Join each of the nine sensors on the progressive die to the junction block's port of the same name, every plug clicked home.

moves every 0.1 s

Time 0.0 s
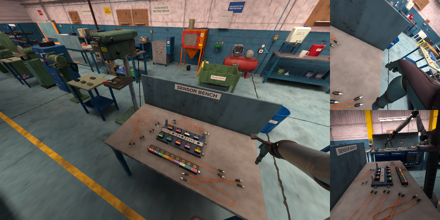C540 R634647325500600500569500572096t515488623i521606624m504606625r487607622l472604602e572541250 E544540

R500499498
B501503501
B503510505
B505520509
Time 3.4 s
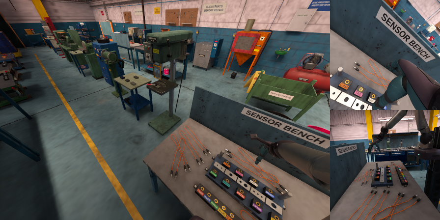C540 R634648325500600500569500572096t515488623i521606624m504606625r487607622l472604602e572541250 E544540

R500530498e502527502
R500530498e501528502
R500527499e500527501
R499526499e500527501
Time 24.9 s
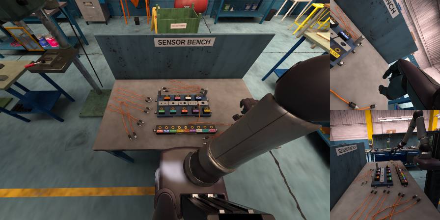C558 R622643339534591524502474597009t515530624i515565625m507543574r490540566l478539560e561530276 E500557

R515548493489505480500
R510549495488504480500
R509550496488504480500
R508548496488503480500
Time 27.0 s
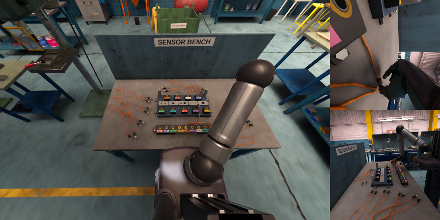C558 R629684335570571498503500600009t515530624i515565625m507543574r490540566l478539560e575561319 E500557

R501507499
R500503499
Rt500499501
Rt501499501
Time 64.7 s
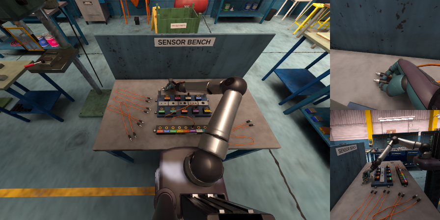C558 R504682420438578505507500600002t515536624i515561625m506545563r490543556l478542551e579590334 E500557

R500493499
hold
hold
hold
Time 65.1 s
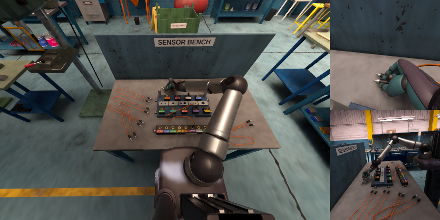C558 R504681420438578504507500600001t515536624i515561625m506545564r490543556l478542551e578588334 E500557

R501489499499501499500
R501478498498502497500
R503467497495504493500
R504463496492506489500
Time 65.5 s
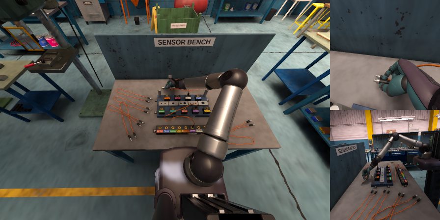C558 R504675419441581503510503599001t515536624i515561625m506545564r490543556l478542551e572579333 E500557

R506458497490507487500t501510497i502490497
R507454498490508486500t501511497i502489497
R509449499489509485500t501513496i502487496e399455470
R510445498488509484500t501515495i502485495m500501499e410470468
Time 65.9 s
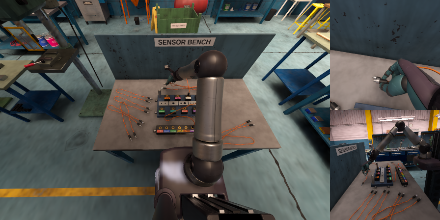C558 R507663418453588498518512598001t515537625i516561626m506544564r490543556l478542551e540557326 E500557

R512443497486510482500t502516494i503484494e425482470
R513442496486510482500t502518494i503482494e440490475
R518443494486510481500
R525447491486509481500
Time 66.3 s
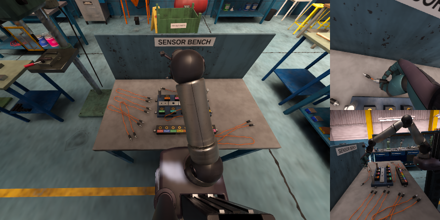C558 R512642417472595487534523591001t515537625i516561626m506545563r490543556l478542551e518551316 E500557

R534454488486508480500
R543463484486508480500
R550475481487508480500
R554486479487508479500
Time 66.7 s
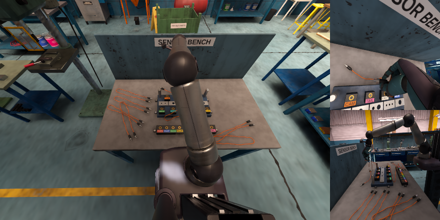C558 R527630411492596474548527584001t515537625i516561626m506545562r490543556l478542551e513551314 E500557

R556494479488508479500
R556498479490508479500
R555500479491508478500
R553504479492509478500t502515494i503484494r500500499
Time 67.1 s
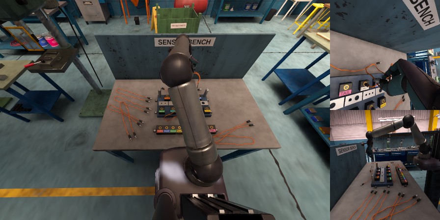C558 R544629405509593464560524576001t515537625i516561626m506545562r490543556l478542551e511553315 E500557

R550509481492509478500t501514495i502485495
R547515482493509478500t502515494i502484494
R541524484493509478500t501511497i501489497
R533532487493509479500t501509497i501491497
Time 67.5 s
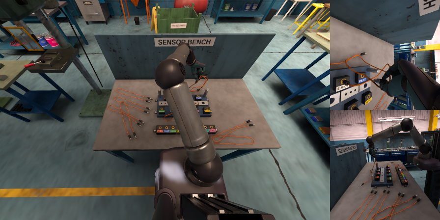C558 R560634399527584454573513567001t515537624i516561626m506545562r490543556l478542551e506560319 E500557

R525539490493510479500t501511497i501489497
R518544493493510479500t501509497i501490497
R513545496493510480500m500500501r500500501
R509543497493509481500
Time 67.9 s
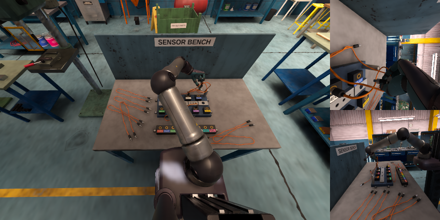C558 R568649396541570442582498557002t515536625i515561626m506545563r490543556l478542551e500577328 E500557

R507539497494508485500
R506536497496506488500
R505530497497504493500
R503525498
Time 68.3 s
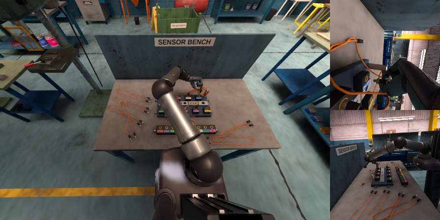C558 R570660395546561436585490551002t515536625i515561626m506545563r490543557l478542551e499593333 E500557

R502517499
hold
R501503499
hold
hold
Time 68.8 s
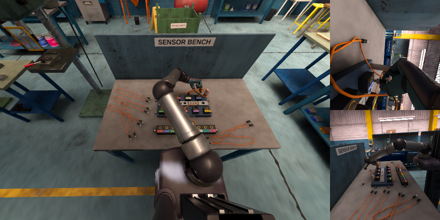C558 R570664395546561435585490551002t515536625i515561626m506545563r490543557l478542551e500596335 E500557

R500501499501500499500
R500503500502500497500
R500505500
R500505500
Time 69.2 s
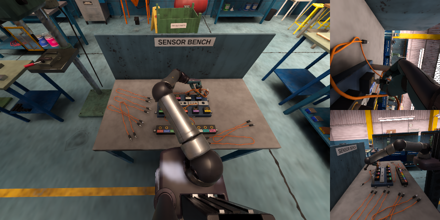C558 R570665395547561436585487551002t515536625i515561626m506545563r490543557l478542551e499598335 E500557

R501504499
R501504498
R501504498500500499500
R501504499501500498500
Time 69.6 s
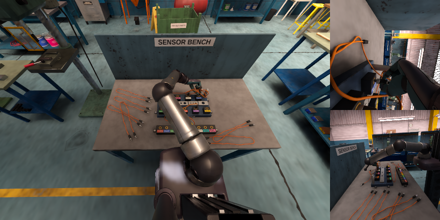C558 R570666395548560436585486551002t514536624i515561626m506545563r490543557l478542551e499599335 E500557

R500504499502500497500t502510497m500499500
R500504499502500497500t502512496i502488496
Rt502514496i502486496r500500499
R501503498t503515495i503485495
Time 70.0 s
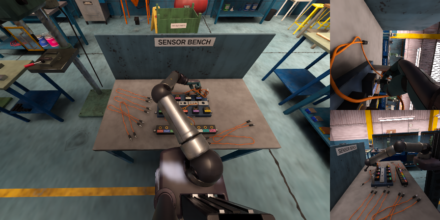C558 R570667395550560437584482551001t513537624i515561626m506544563r490543556l478542551e498601335 E500557

Rt504517494i503483494m500501499
Rt504518494i503481493
hold
hold
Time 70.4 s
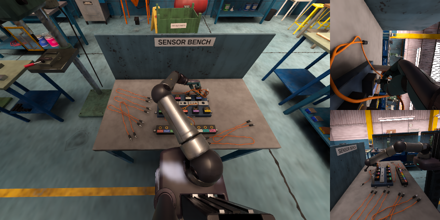C558 R569667395550560437584482551000t513538624i515561626m506545562r490543556l478542551e498601335 E500557

R500504498502501498500
R500506497503501496500t505525490i505474489e494512498
R499508497504500495500t506528488i506471487e491515497
R499508497504500494500t506528487
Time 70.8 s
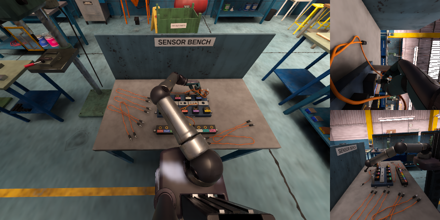C558 R569668395552559439584477550000t511539624i515561626m506545562r490543556l478542551e496604334 E500557

R499509497504500495500i506470486
R500509496503500495500
R500508497502500497500
hold
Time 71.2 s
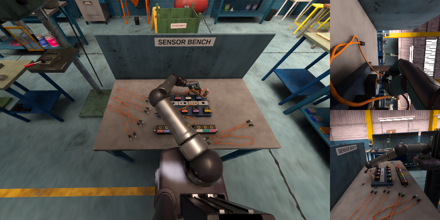C558 R569669395556558441582470549000t509541623i515562626m506545562r490543556l478542551e494607333 E500557

hold
hold
R501502498496500508500t508522490i505471488m500499501r500500501l500500501
R502498499493500514500t507509496i503483494m500500502r500498503
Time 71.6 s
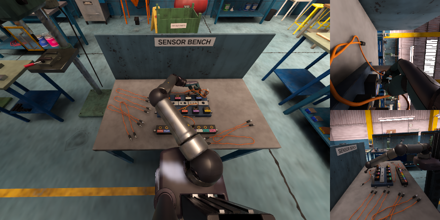C558 R569669395556558441582471549000t509541623i515562626m506545563r490543556l478542551e494607333 E500557

R502497500493500514500t506494500i500496498m500497507r500498505l501498505
R502496499495501510500t505489501i499501499m500499510r500498508l501497507
R502492498495500508500t504491501i499503500l501498506
R505485498495500509500t503493501r500500504
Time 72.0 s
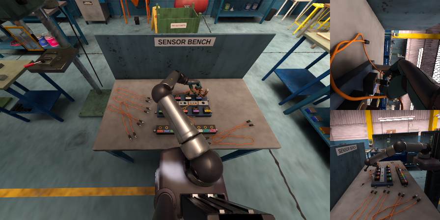C558 R569667395548560436585487551008t515530624i515564625m506544573r490540564l479539558e498601335 E500557

R507481498494500511500t501498501i500501500m500500502r500500502l500500502
R507481499494500511500t499500500
R505487499t499501500
R503493499498500504500
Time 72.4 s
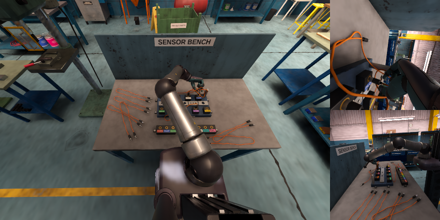C558 R570661395541561432586499551009t515530624i515564625m507543574r490540566l478539560e503594335 E500557

hold
hold
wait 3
R502500499
hold
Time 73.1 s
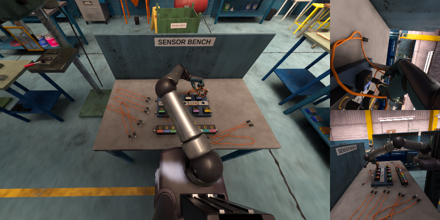C558 R571661395540561432586500551009t515530624i515564625m507543574r490540566l478539560e503593335 E500557

hold
R499499498
R497499498
R496499498
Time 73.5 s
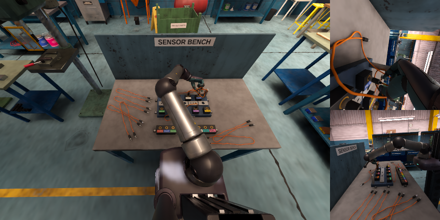C558 R570661395540561432586500551009t515530624i515564625m507543574r490540566l478539560e503593335 E500557

hold
hold
hold
Rt500505500i500496500
hold
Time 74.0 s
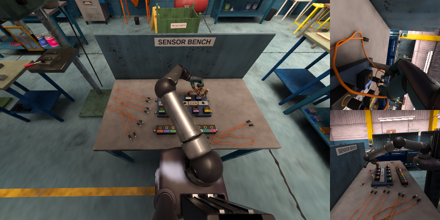C558 R569661395540561432586500551008t515531624i515563625m507543574r490540566l478539560e503593335 E500557

Rt500505500i500496500
Rt500504500i501495500
Rt500502499i500498499
Rt500507498i501492498m500500499r500500499l501500499
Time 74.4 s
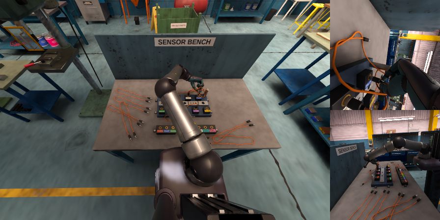C558 R569661395540561432586500551000t515536624i516557625m507543574r490540566l478539560e503593335 E500557

Rt500502499i500498499m499500500r500501500l501500500
Rt500506499i501494499m500500499r500500499l500500499
Rt501510497i502490497m500500497r500500497l500500497
Rt501512496i502489496l501500497
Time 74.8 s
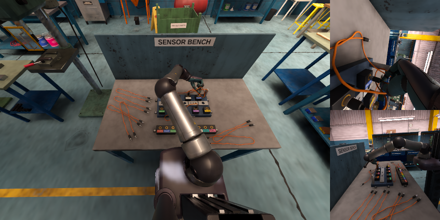C558 R570661395540561432586500551000t516538624i516555625m506543573r490540565l479539559e503593335 E500557

Rt501513496i502489496m500500497r500500497
Rm500500497r500500497l501501498
Ri502489496m500500497l500500498
R501501499i502488495m500500497r500500497l500500498
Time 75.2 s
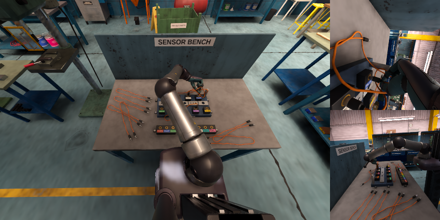C558 R570661395541561432586500551000t516539624i517555625m506544569r490540561l479539555e503593335 E500557

Ri501488496m500500497r500500497l500500498
R501502499t500511496i501489496m500500497l500501498
R502503498t500510497i501490497m500500497r500501498l500501498
R504504498t500508497i501492497
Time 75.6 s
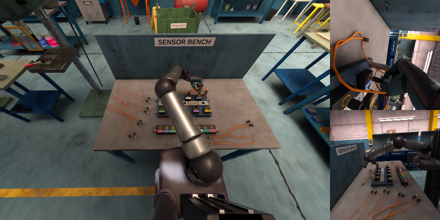C558 R570661395541561432586500551000t515539624i516554625m506544565r490540558l479540552e503593335 E500557

R505505498t500506498i501494498m500501498l500501499
R505506499t500505499i501496499m500501500r499502500l500501500
R503508499t500504499i500497499m500500502r499501501l500500501
R501509498m500500503l500500502
